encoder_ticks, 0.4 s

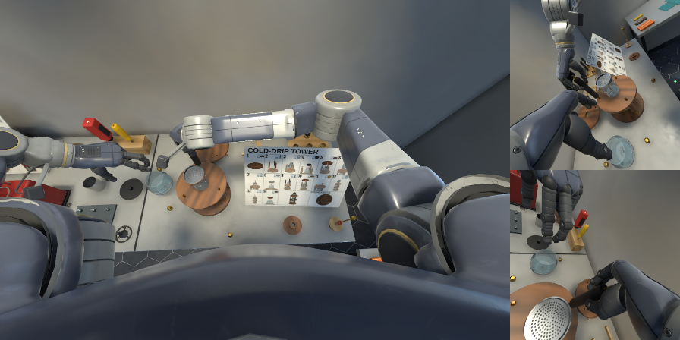R joints -7 69 -91 83 37 -60 56, 417 205 289, 4 4 -100, 71 70 5, 17, tips 15 28 125, 24 58 126, 6 62 126, -10 43 56, -22 42 51. L joints 101 77 -99 96 116 -74 -82, 332 370 313, 2 -5 -100, -33 94 -6, 88, tips 15 5 125, 23 -98 127, 6 -98 126, -10 -40 66, -21 -39 60. Torso joints 770. Base. Head -3 66. Camera 93 0 828, 41 -2 -91, -5 -100 0
1966,2830,1013,2990,2465,1361,2682,17,15,28,125,24,58,126,6,62,126,-10,43,56,-22,42,51,3201,2925,925,3144,3369,1206,1115,88,15,5,125,23,-98,127,6,-98,126,-10,-40,66,-21,-39,60,770,0,0,2048,2015,2798

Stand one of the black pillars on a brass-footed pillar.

1964,2823,1010,2984,2457,1368,2684,2,17,42,121,22,50,124,6,56,123,-10,42,57,-21,42,51,3201,2924,925,3144,3369,1206,1115,88,16,4,125,23,-100,125,6,-98,126,-10,-40,66,-21,-39,60,770,0,0,2048,2015,2797
